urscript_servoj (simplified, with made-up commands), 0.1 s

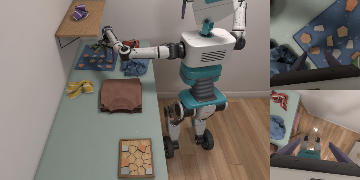R joints 154 8 -117 74 -27 99 -125, 371 -30 374, 0 0 -100, 0 -100 0, 128. L joints 64 72 -50 64 77 -99 122, 439 614 41, 0 0 -100, 71 70 0, 73. Torso joints 271. Base. Camera -1098 760 1060, 72 -17 -67, -23 -97 0
right: servoj([2.6817, 0.1359, -2.0441, 1.2903, -0.4731, 1.7250, -2.1798])
right: rq_move(0)
left: servoj([1.1083, 1.2602, -0.8812, 1.1115, 1.3360, -1.7297, 2.1374])
left: rq_move(110)
set_torso([0.271])
set_base([0.000, 0.000, 0.0000])

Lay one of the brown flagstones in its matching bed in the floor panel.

right: servoj([2.6812, 0.1353, -2.0441, 1.2894, -0.4730, 1.7255, -2.1799])
left: servoj([1.1020, 1.2611, -0.8811, 1.1123, 1.3368, -1.7218, 2.1378])
